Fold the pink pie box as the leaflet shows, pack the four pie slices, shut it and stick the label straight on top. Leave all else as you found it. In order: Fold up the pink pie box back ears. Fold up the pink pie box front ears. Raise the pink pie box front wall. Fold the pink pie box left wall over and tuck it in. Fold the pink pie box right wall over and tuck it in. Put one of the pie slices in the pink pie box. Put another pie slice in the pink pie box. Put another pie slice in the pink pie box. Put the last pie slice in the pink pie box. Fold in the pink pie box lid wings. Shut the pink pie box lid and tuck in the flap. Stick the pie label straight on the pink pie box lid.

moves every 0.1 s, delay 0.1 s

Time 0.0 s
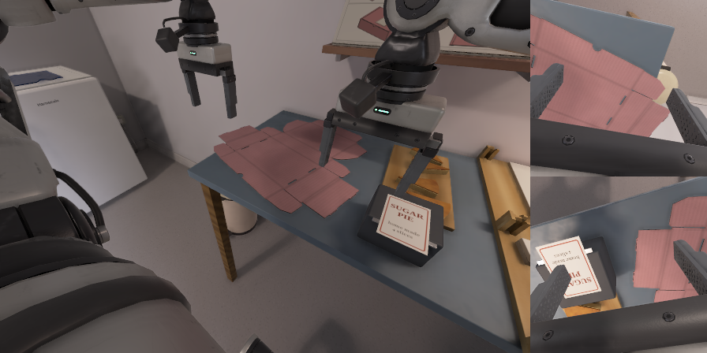C540 R537553312500600500420500560110e583508257 L469545363500600500420500560110e415497315 E537540

hold
R500498500 L500498500
R500493500e500493500 L500493500e500493500
R500486500e500485500 L500486500e500485500
R500480500e500480500 L500480500e500480500
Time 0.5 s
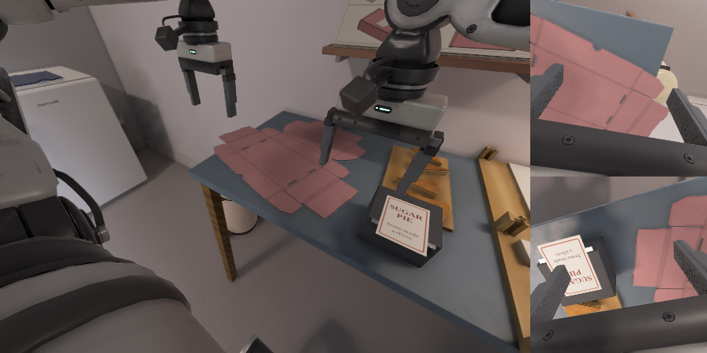C540 R537553312500600500420500560110e583508257 L469545363500600500420500560110e415498315 E537540

R500475500e499478500 L500475500e501478500
R500475500e499478500 L500475500e501478500
R500479500e500479500 L500478500e500479500
R500479500e500479500 L500479500e500479500
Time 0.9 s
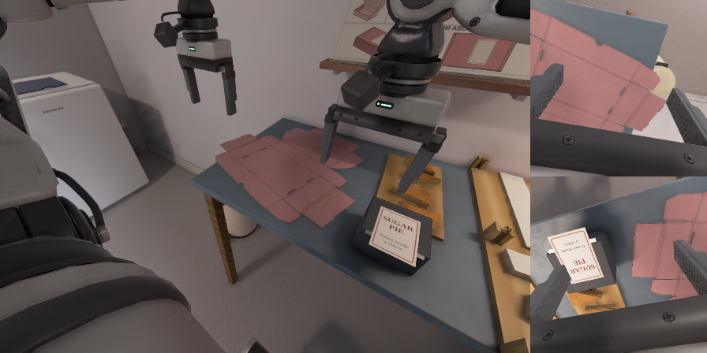C540 R537551312500600500420500560110e583508257 L469544363500600500420500560110e416498315 E537540

R500479500e500479500 L500479500e500479500
R500479500e500479500 L500480500e500479500
R500479500e500479500 L500479500e500479500
R500480500e500479500 L500480500e500479500
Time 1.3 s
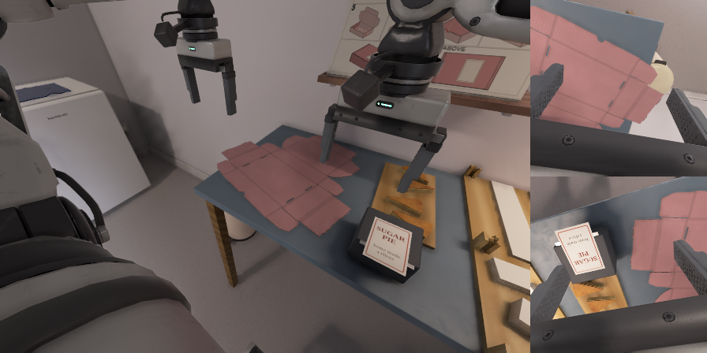C540 R537551312500600500420500560110e583508257 L469544363500600500420500560110e416498315 E537540

R500480500e500479500 L500479500e500479500
R500480500e500480500 L500480500e500479500
R500481500e500480500 L500481500e500480500
R500484500e501482500 L500484500e499482501
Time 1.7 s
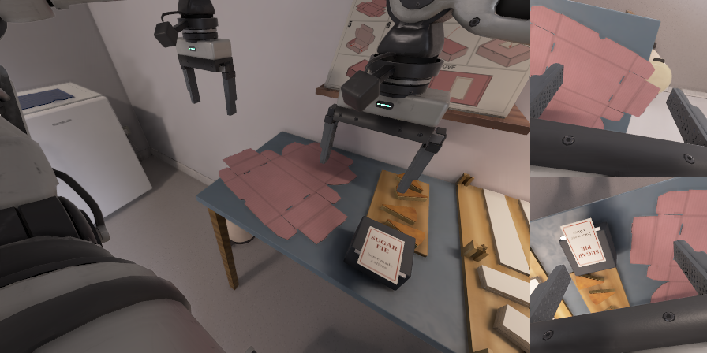C540 R537551312500600500420500560110e583508257 L469544363500600500420500560110e416498315 E537540

R500490500e501487500 L500490500e498487501
hold
hold
hold
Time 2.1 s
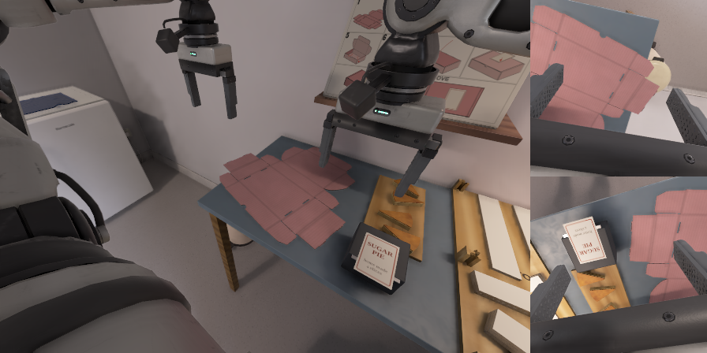C540 R537553312500600500420500560110e583508257 L469546363500600500420500560110e415498316 E537540

hold
hold
hold
L498500501
L495501502501499499500
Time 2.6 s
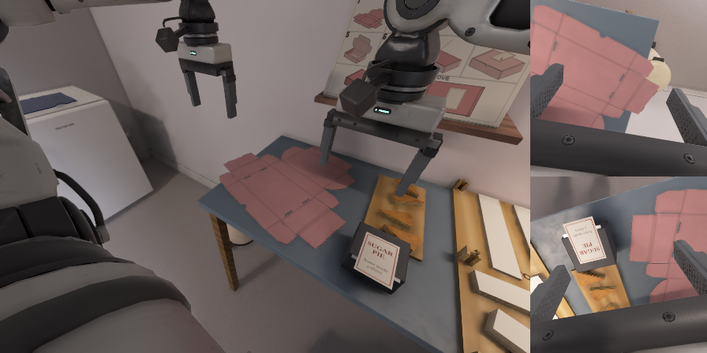C540 R537553312500600500420500560110e583508257 L469545363500600500420500560110e415498315 E537540

L491502504502497499500e493502496
L488504506502496498500e492503495
L485505508503495498500e489506494
L482507509503494497500e486509494
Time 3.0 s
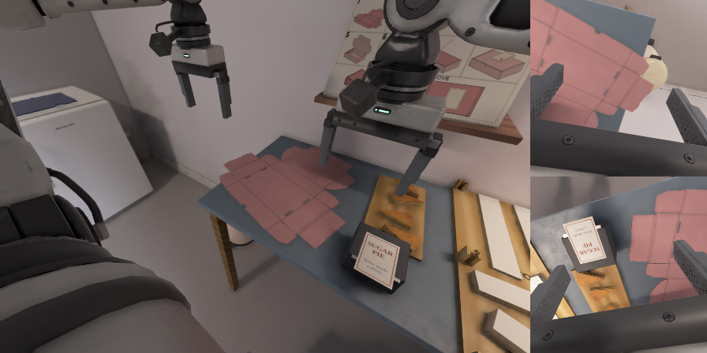C540 R537553312500600500420500560110e583507257 L465547365502600503417500556110e413499314 E537540

L480509510503494497500e485511493
L479513510504494497500e484513492
L479516510504494496500e483517492
L481519509504494495500e483520493
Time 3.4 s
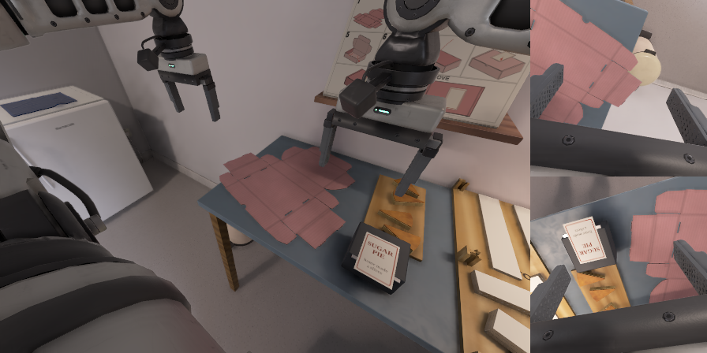C540 R537553312500600500420500560110e583508257 L456551370507599509412502548110e406504311 E537540

L485522509504494495500e485523495
L490525509503495494500e487525496
L495528509503497494500e489528498
L502529508503499494500e492528500
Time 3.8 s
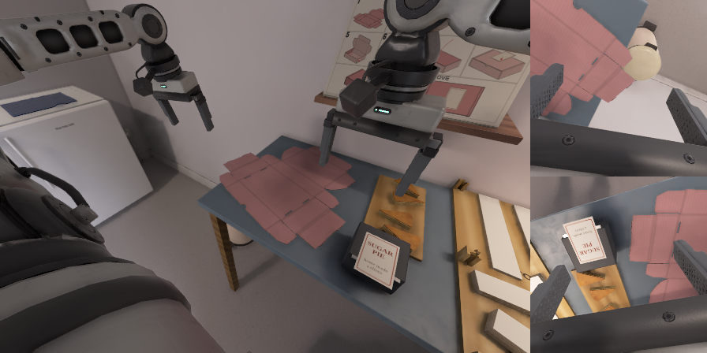C540 R537553312500600500420500560110e583508257 L450561374515598514409508541110e399513309 E537540

L510529507503501494500e496528503
L518529507504502494500e499530506
L526527507504503494500e503528508
L533524506505505495500
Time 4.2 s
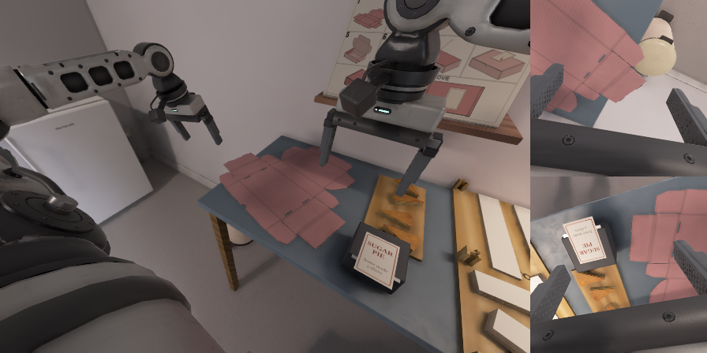C540 R537553312500600500420500560110e583508257 L456574377524595519411514544110e397526310 E537540

L537522504505507495500e510524513
Re500498500 L542517504506508495500e513519514
L546511502507509496500e516514517
L551506501508511496500e518513517
